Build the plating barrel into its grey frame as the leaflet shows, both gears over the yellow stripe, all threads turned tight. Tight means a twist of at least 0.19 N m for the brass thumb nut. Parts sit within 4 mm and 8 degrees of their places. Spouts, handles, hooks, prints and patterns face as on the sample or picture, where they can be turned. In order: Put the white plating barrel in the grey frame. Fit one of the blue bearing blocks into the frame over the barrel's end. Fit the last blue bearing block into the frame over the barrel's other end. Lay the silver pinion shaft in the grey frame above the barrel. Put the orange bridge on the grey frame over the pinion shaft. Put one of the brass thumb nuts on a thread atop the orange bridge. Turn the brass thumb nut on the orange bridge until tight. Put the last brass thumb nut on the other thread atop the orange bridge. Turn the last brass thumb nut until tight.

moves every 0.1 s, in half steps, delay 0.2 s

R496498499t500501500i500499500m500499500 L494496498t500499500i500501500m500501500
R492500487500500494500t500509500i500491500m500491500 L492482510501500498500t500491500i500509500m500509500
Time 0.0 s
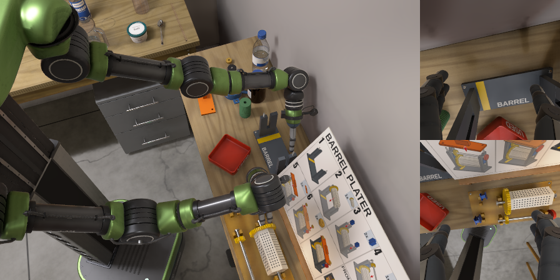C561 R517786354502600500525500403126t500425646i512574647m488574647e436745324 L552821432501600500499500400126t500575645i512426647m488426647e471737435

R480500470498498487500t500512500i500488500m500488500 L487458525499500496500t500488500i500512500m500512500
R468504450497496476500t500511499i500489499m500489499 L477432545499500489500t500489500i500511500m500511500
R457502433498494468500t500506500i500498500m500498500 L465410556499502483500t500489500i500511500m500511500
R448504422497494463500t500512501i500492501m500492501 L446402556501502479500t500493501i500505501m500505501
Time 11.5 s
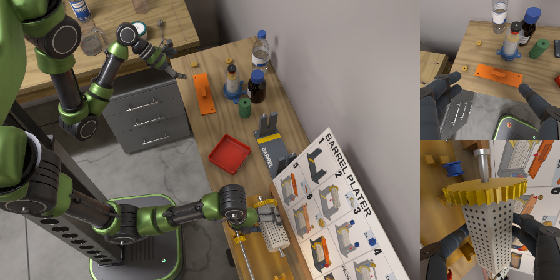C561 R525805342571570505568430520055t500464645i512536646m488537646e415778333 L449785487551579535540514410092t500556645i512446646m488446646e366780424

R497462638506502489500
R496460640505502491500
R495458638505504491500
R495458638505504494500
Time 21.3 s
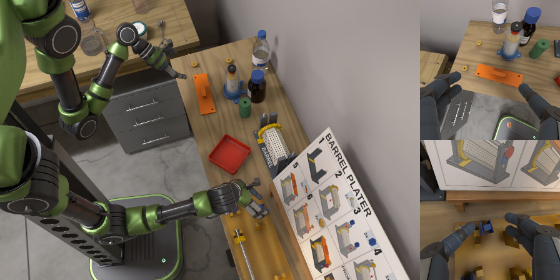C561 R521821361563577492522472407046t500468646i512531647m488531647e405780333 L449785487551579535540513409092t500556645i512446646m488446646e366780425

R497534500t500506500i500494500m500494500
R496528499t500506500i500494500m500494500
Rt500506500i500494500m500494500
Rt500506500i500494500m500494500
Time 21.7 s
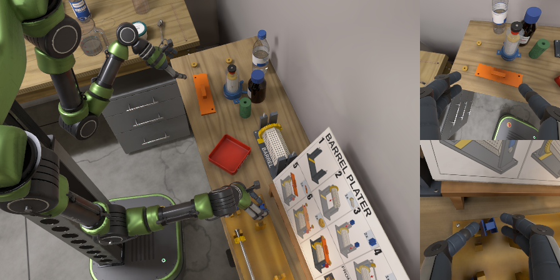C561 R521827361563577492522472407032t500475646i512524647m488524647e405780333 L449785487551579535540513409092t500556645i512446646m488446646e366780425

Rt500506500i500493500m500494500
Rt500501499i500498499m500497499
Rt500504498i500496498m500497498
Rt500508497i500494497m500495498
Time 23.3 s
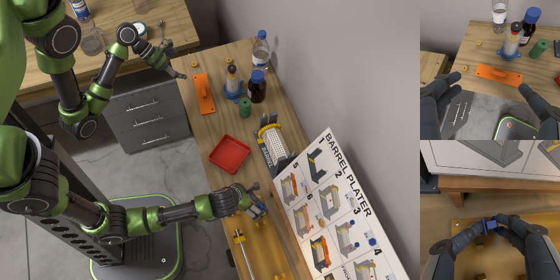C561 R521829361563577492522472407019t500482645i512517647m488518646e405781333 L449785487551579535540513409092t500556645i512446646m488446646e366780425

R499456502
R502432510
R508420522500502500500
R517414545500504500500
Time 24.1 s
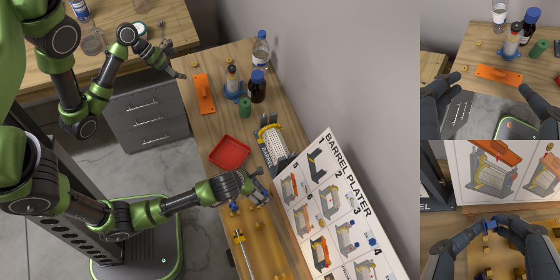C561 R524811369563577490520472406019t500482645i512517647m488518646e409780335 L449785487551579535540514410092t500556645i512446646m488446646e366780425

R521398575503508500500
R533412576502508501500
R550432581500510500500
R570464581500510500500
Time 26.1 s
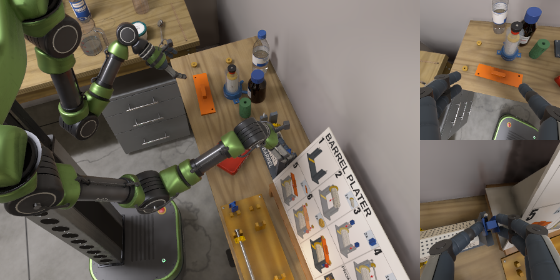C561 R544798398561577484509472404019t500482645i512517647m488518646e435767353 L449785488551579534540513409092t500556645i512446646m488446646e366780424

R497554500
R498546499
R498534499
R498520499
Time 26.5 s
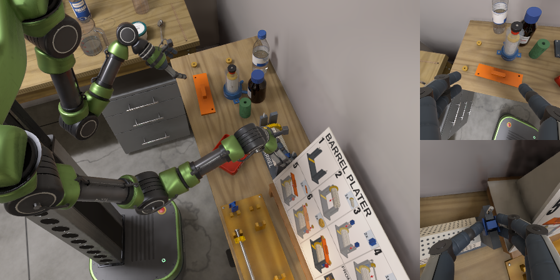C561 R544807398561577483509472404019t500482645i512518647m488518646e434767352 L449785488551579534540513409092t500556645i512446646m488446646e366780424

hold
hold
hold
Rt500506498i500494498m500495498
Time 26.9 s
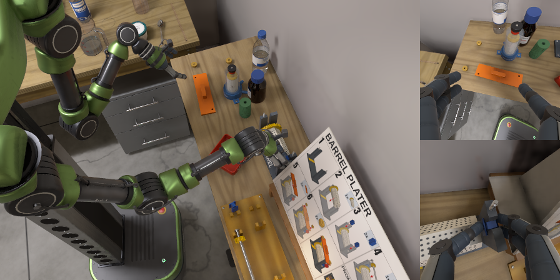C561 R544811398561577484509472404019t500482645i512518647m488518646e434768352 L449785488551579534540513409092t500556645i512446646m488446646e366780424

Rt500502499i500498499m500498499
Rt500499500i500501500m500501500
Rt500498500i500502500m500502500
Rt500497500i500503500m500503500
Rt500496500i500504500m500504500
Rt500496500i500505500m500504500
R497498497t500497500
Rt500498500m500502500
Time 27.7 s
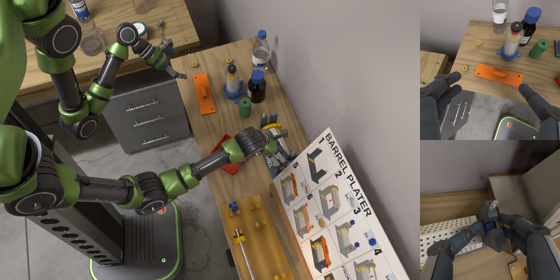C561 R544811398561577484509472404026t500478645i512521647m488521646e434768352 L449785488551579534540513409092t500556645i512446646m488446646e366780424

hold
R498494499
R498478499
R498456499
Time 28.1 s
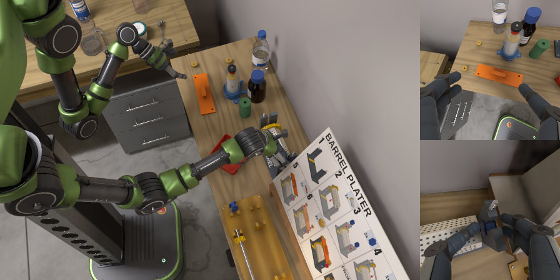C561 R544811398561577484509472404033t500475645i512525647m488524647e434768352 L449785488551579534540513409092t500556645i512446646m488446646e366780424

R498436499
R498426499
R498430499
R497440497
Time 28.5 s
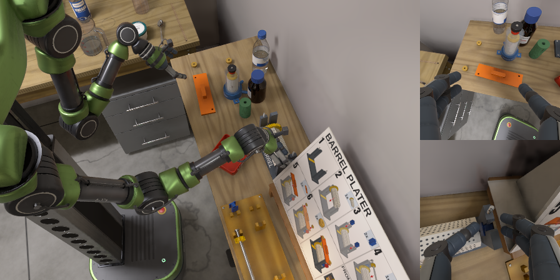C561 R544805398561577484510472404033t500475645i512525647m488525647e434767352 L449785488551579534540513409092t500556645i512446646m488446646e366780424

R497462497
hold
hold
hold
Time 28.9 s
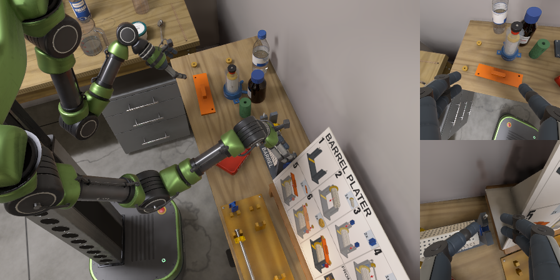C561 R544795398561577484510472404033t500475645i512525647m488525647e436766353 L449785488551579534540513409092t500556645i512446646m488446646e366780424

R474492494504496501500t500496500i500504500m500504500
R446488487508490506500t500490500i500509500m500510500
R415492471511484509500m500509500
R398502454514480511500i500506500
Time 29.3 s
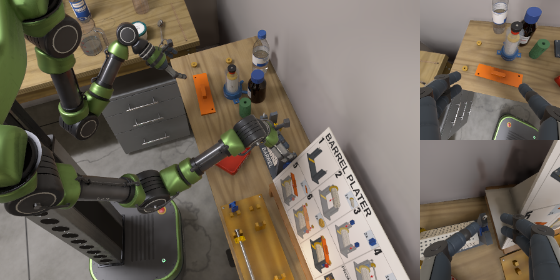C561 R544794398561577484510473404035t500474645i512525647m488525647e435767353 L449785488551579534540513409092t500556645i512446646m488446646e366780424

R395522439513478513500
R402540427513478513500
R411556419511478515500
R415566417511480515500
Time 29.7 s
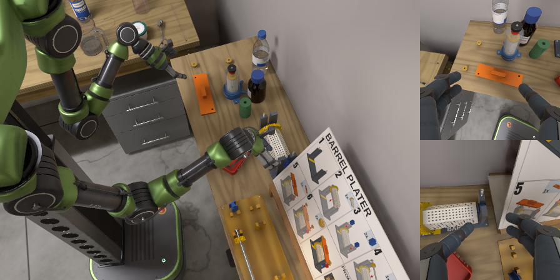C561 R529794392558581496521480404052t500465645i512533647m488534647e425774345 L449785488551579534540513409092t500556645i512446646m488446646e366780424

R417568418511480515500
R417568418510480513500
R416564420510478513500
R419560425510480513500
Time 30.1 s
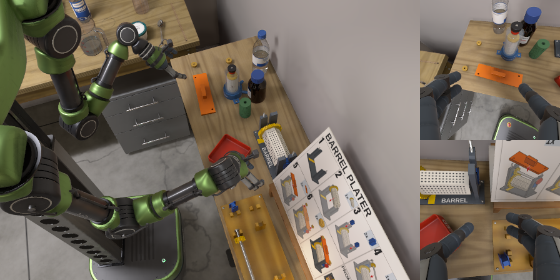C561 R514805379551586508534489407052t500465645i512534647m488534647e412779336 L449785487551579534540513409092t500556645i512446646m488446646e366780425

R430552437510482513500
R446540453508486509500
R466524472505492507500
R483512486
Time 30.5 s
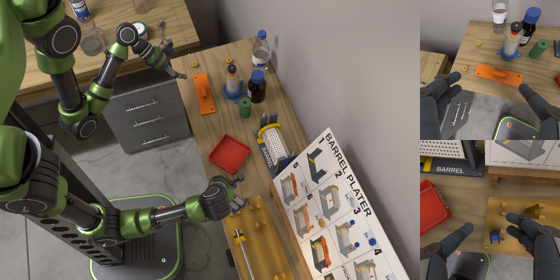C561 R501815367543588519545497411052t500465645i512534647m488534647e400781331 L449785487551579534540513409092t500556645i512446646m488446646e366780425

hold
hold
R497498500
hold
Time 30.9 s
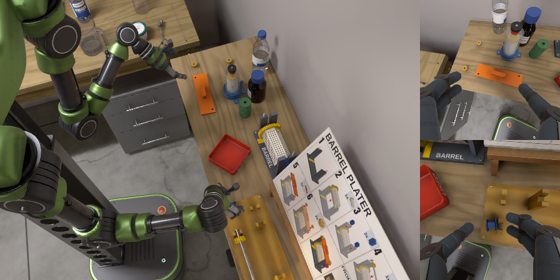C561 R497818363540589523549501413052t500465645i512534647m488534647e398781331 L449785487551579535540514409092t500556645i512446646m488446646e366780425

R497506500t500505500i500495500m500495500
R498518499
R498530499t500505500i500495500m500495500
R498536499t500505500i500494500m500495500
R498538499498500499500t500505500i500494500m500495500
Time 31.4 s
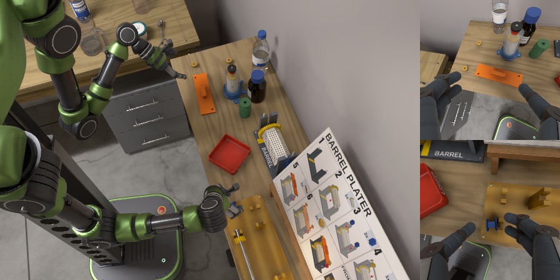C561 R497820363539589522549501413044t500469645i512530647m488530647e398781331 L449785487551579535540513409092t500556645i512446646m488446646e366780425

R498536499t500505500i500494500m500495500
R498526499t500505500i500494500m500495500
Rt500505500i500494500m500495500
R497504500t500505500i500494500m500495500
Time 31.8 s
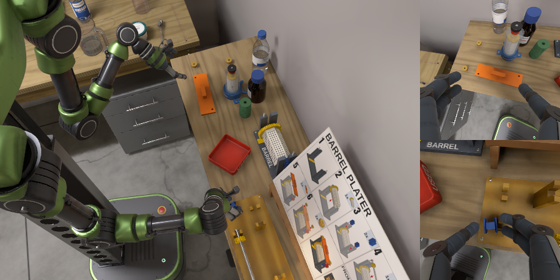C561 R497826363540589522549500413033t500475645i512524647m488525647e397782331 L449785487551579535540513409092t500556645i512446646m488446646e366780425

Rt500505500i500494500m500495500
R497500500t500505500i500494500m500495500
Rt500505500i500494500m500495500
Rt500501500i500498499m500499500
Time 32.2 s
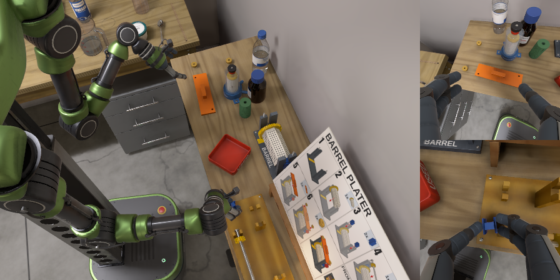C561 R497828363540589522549500413021t500480645i512517647m488519647e397782331 L449785487551579535540513409092t500556645i512446646m488446646e366780425

Rt500503499i500496498m500498499
Rt500507497i500494497m500495498
Rt500509496i500492497m500494497
Rm500494498
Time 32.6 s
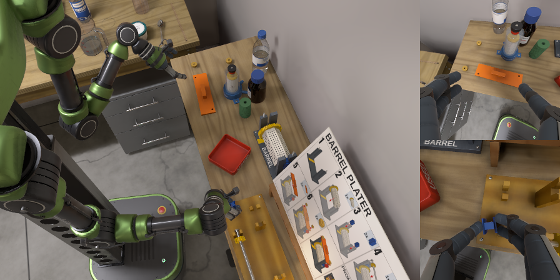C561 R497828363540589522549500413019t500481646i512516647m488518647e397782331 L449785487551579535540513409092t500556645i512446646m488446646e366780425

Ri500492497
hold
Rm500493498
R498494499
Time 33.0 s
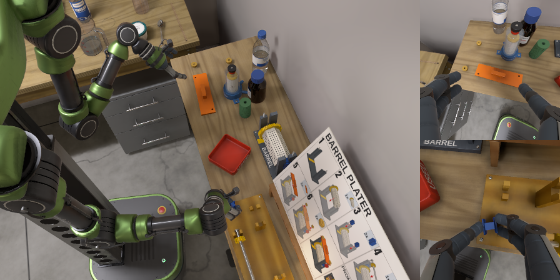C561 R497828363540589522549500413018t500482645i512516647m488518646e397782331 L449785487551579535540513409092t500556645i512446646m488446646e366780425

R498474499
R500452503
R509434520
R521428543500504500500
R537434575500506500500
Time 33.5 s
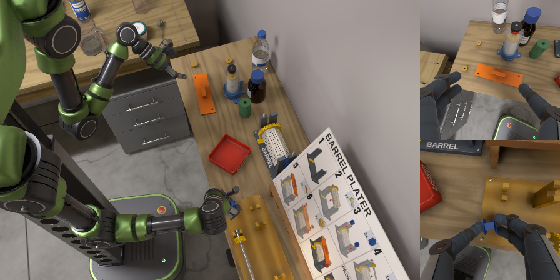C561 R497824363540589522549500413018t500482645i512516647m488517646e397782331 L449785487551579535540513409092t500556645i512446646m488446646e366780425

R549444598500508500500
R559450611500510500500
R562450616501510498500
R565448616503512500500
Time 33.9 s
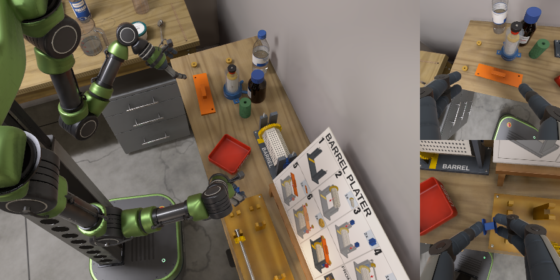C561 R502814373540589520546499411018t500482645i512516647m488517646e404781333 L449785487551579535540514410092t500556645i512446646m488446646e366780425

R565446613501512498500
R567444610501512498500
R570442607501512498500
R571440606501512498500
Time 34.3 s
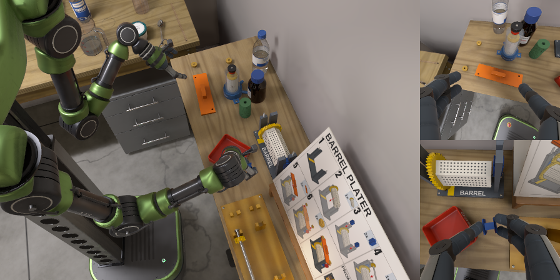C561 R513806392541589518540500408018t500482645i512516647m488517646e418777340 L449785488551579535540513409092t500556645i512446646m488446646e366780425

R567438607501512498500
R559444614501512498500
R545450621501514498500
R530462626503514500500
